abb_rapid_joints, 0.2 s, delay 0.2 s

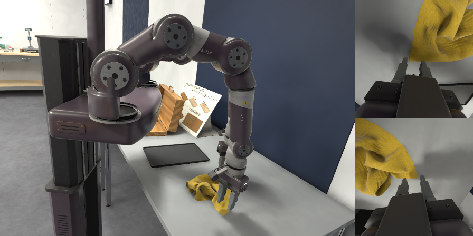R joints -15 54 36 80 7 12 -36, 413 -91 49, -3 2 -100, 69 -72 -3, 34. L joints -9 73 -1 97 2 12 -73, 446 123 49, -4 0 -100, -99 -17 4, 34. Torso joints 901. Base. Camera 225 -722 562, -1 94 -34, 99 4 9
T_ROB_R: MoveAbsJ [-14.6,54.0,35.8,79.8,7.1,11.7,-36.2], vmax, fine, tool0;
T_ROB_R: g_MoveTo 33.6;
T_ROB_L: MoveAbsJ [-9.4,73.4,-0.8,96.9,2.1,12.5,-73.0], vmax, fine, tool0;
T_ROB_L: g_MoveTo 34.4;
Set_torso [900.5];
Set_base [0.0,0.0,0.0];

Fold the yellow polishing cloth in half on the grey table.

T_ROB_R: MoveAbsJ [-14.3,59.4,35.7,75.0,10.7,11.7,-38.5], vmax, fine, tool0;
T_ROB_L: MoveAbsJ [-9.4,78.0,-0.3,92.7,3.4,11.8,-75.4], vmax, fine, tool0;
Set_base [0.0,-0.1,0.0];
